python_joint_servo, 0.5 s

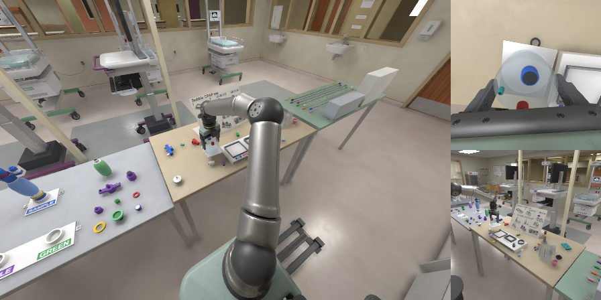R joints 46 48 48 84 -37 65 -2, 607 -168 122, 0 1 -100, 19 -98 -1, 90. Torso joints 489. Base. Camera 3 107 705, 61 -38 -69, -52 -85 0
arm.servo_j([0.799, 0.843, 0.830, 1.462, -0.650, 1.130, -0.043])
arm.gripper.move(0.090)
torso.move(0.489)
base.move(0.000, 0.000, 0.000)

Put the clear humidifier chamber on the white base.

arm.servo_j([0.938, 0.899, 0.947, 1.442, -0.751, 1.191, -0.622])
arm.gripper.move(0.087)
